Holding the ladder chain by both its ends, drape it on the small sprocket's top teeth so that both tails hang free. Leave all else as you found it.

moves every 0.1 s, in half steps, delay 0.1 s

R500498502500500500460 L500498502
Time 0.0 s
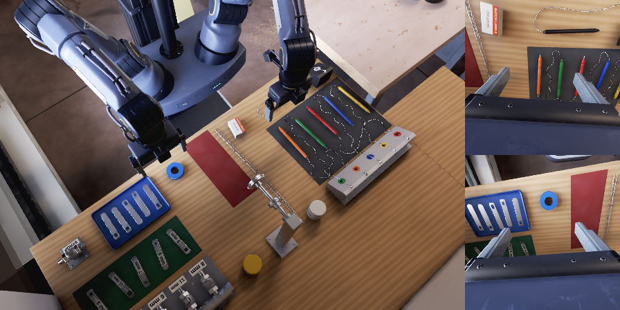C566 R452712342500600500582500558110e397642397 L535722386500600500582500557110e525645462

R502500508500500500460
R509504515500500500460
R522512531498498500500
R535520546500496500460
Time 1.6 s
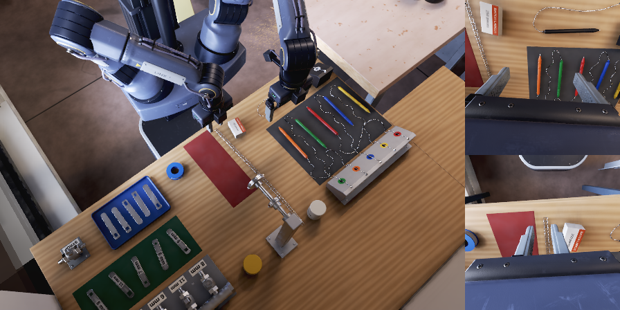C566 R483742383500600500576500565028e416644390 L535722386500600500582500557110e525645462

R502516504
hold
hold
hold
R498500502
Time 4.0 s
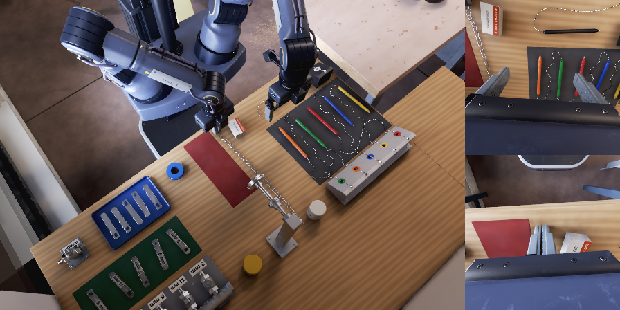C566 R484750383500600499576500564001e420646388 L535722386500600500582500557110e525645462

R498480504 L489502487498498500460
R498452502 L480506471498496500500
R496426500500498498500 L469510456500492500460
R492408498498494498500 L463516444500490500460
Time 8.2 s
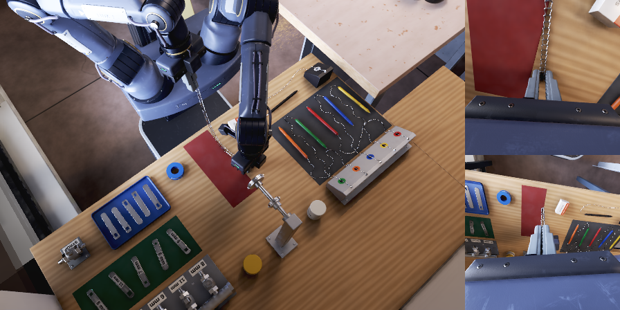C566 R472686380514599490561500579001e390640409 L509750352500600500565500576001e513664425

L500500502
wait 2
R498498500500498500500 L500496502500498502500
R498498494500494500500 L500490502502496502500
R493496482500490502500 L502478504502492504500
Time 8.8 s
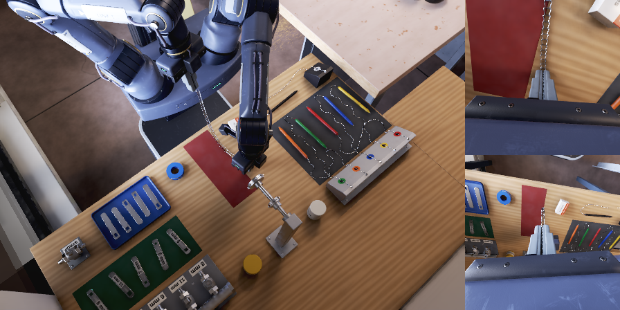C566 R472686380514599490560500580001e390640409 L509749352499600500564500577001e513664425

R488494473500484502500 L502466506504488506500
R483492459502476502500 L506450506504482508500
R481492447502472504500 L506440506507476510500
R480490437502466506500 L508430507507470512500
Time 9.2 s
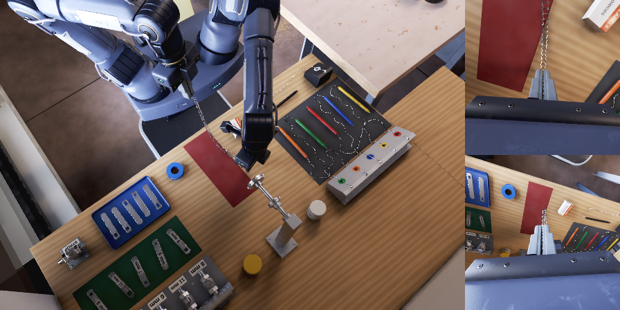C566 R469685371513599494546499589001e391640408 L510740352494600504554500584001e514663427

R480490437500464506500 L511430511507470514500
R480488435500464506500 L513424513507468514500
R480488437500464504500 L513426513507468516500
R482488439500466504500 L513428513505466516500
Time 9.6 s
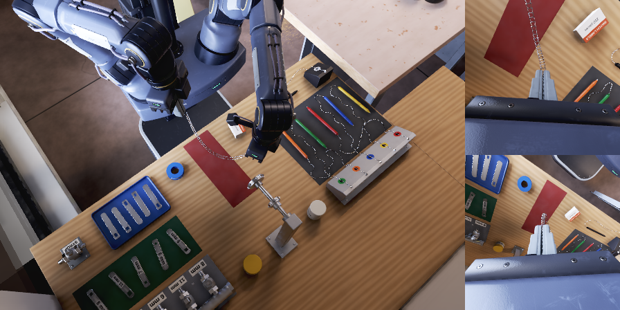C566 R465682357511599498522499598001e396640403 L512725354483598506533500594001e516661429

R484490441500466504500 L517430515505466516500
R487488445498468506500 L517434517503468516500
R487488445498468506500 L517434517503468516500
R491488448498468504500 L519436519501466516500
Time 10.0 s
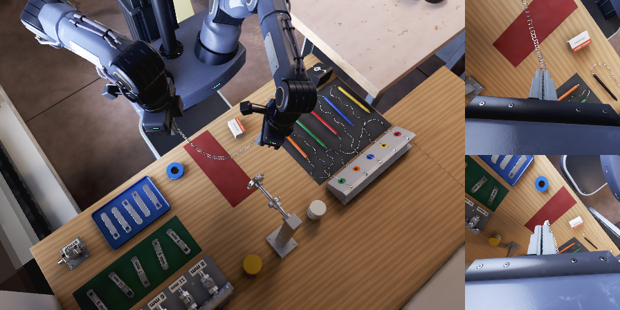C566 R462680345507600500498500600001e401642395 L516711357471596503510500600001e520659433

R491488448498470504500 L519436519501466516500
R493488450498470504500 L521440521499466516500
R495488452498470502500 L523440521499466516500
R497488454498472502500 L523444521497468516500
